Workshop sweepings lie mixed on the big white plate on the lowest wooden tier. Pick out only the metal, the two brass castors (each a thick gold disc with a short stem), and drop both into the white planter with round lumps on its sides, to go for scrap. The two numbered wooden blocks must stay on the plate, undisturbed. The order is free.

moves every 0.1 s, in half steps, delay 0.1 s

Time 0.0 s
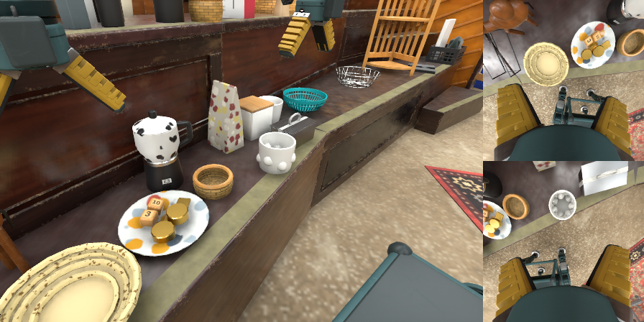C533 R536525394500600500577500563087e562404358 L449531315500600500577500563087e472406286

hold
R500506500 L500506500
R500518500e500518500 L500520500e500518500
R500532500e501534498 L500532500e501534498
R500538500e501538498 L500538500e501538498
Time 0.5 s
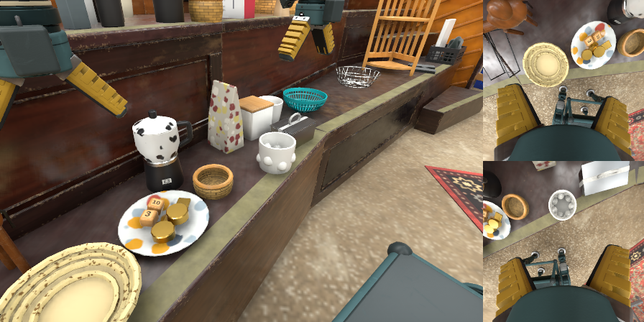C533 R536529394500600500577500563087e562408358 L449535315500600500577500563087e472410287

R500528500e501528498 L500526500e501528498
L500512500
R500502500
hold
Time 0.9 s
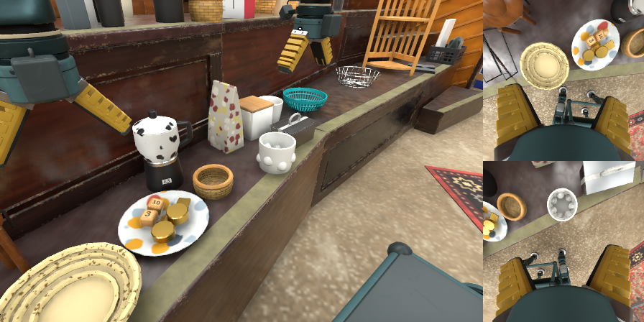C533 R536532394500600500577500563087e562411358 L449538315500600500577500563087e472413286

hold
hold
R477514483500496500467
R452528466500490500500
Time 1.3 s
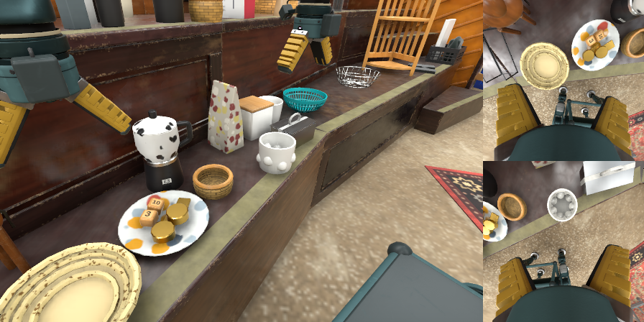C533 R535533393500600500577500564087e560412358 L449538315500600500577500563087e472413286

R433538453502480501500
R429542452504472500500
R428544449503466499500
R430542450503462499500
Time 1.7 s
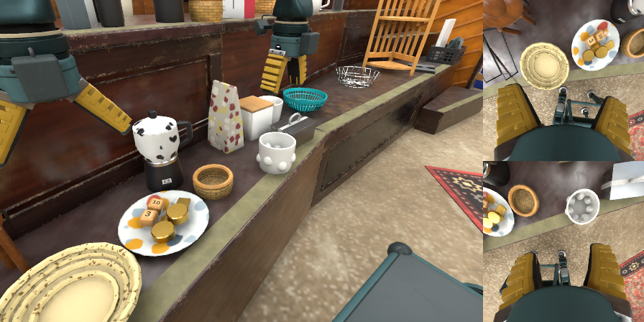C533 R520542382500600502563499577055e549419353 L449538315500600500577500563087e472413286

R433538453504462502500
R432540451504462502500
R433540453504464502500
R433540453502462501500
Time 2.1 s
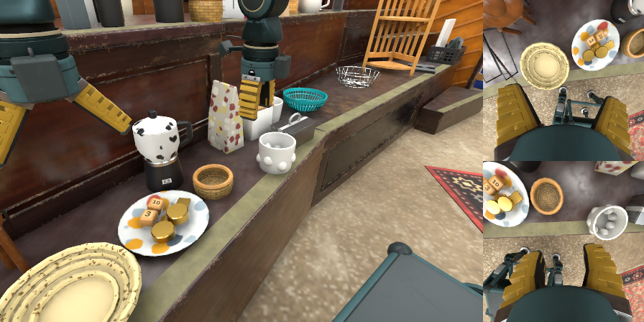C533 R506551373499600504540497592055e538427348 L449538315500600500577500563087e472413286

R432538451503462499500
R434538451504464500500
R430540450504462502500
R433542453504462502500
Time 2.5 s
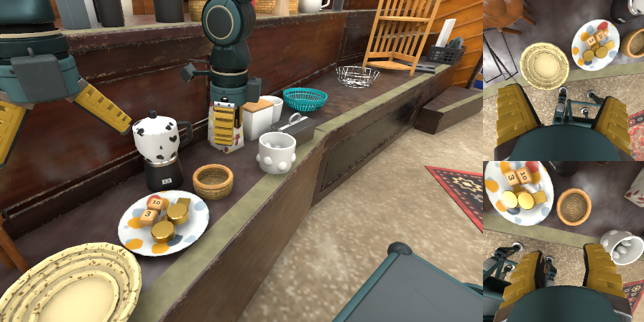C533 R492559362498600505513495599055e529436341 L449538315500600500577500563087e472413286

R433544453504462502500
R435544454503464499500
R434552456503464499500
R442562464504466502500
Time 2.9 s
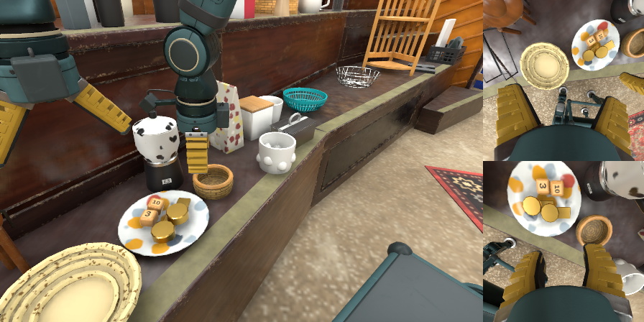C533 R478568353497600507487493599055e523449334 L449538315500600500577500563087e472413286

R452574470504472502500
R467574481502482501500
R482550490
hold
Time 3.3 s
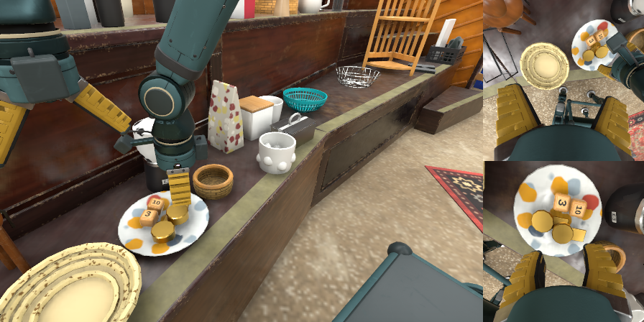C533 R471582348496600507472492596055e521466330 L449538315500600500577500563087e472413286

R499500502
hold
hold
hold
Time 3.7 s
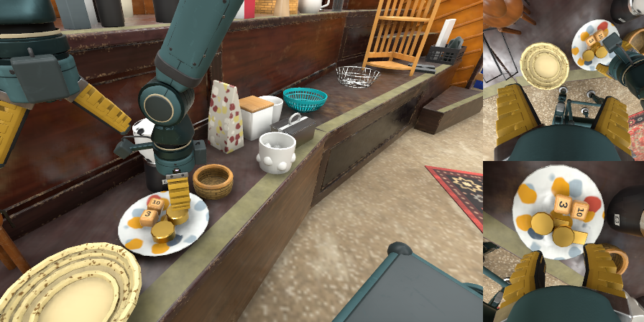C533 R470582348495600508473492596055e521466330 L449538315500600500577500563087e472413286

R498524504
R497550507499498497500
R498560505
R498550505501500498500
R499542502
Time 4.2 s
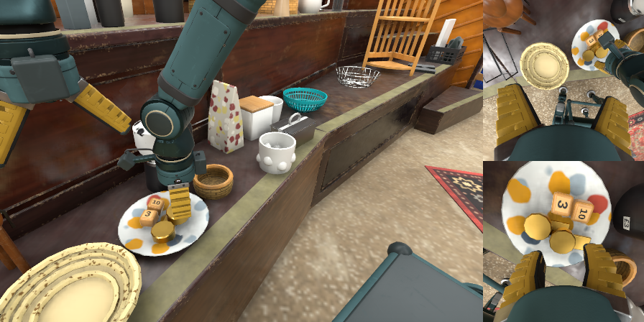C533 R470592349497600507472492596055e524481328 L449538315500600500577500563087e472413286

R499534502
R499520502
hold
hold
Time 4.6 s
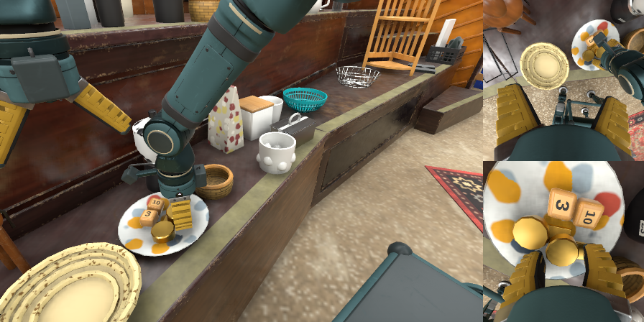C533 R470597350497600507472492596055e526488326 L449538315500600500577500563087e472413286

R500500500500500500479
hold
hold
hold
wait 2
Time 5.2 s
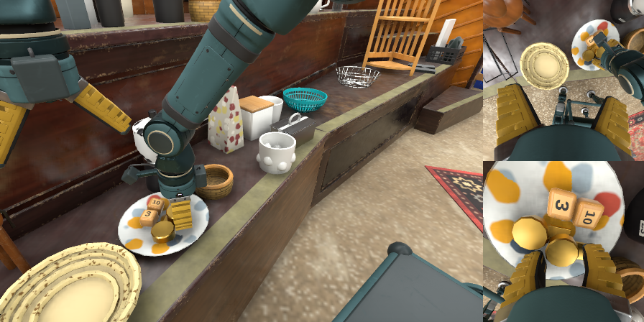C533 R470597350497600507472492596045e526488326 L449538315500600500577500563087e472413286

hold
hold
R500480500
R500454500
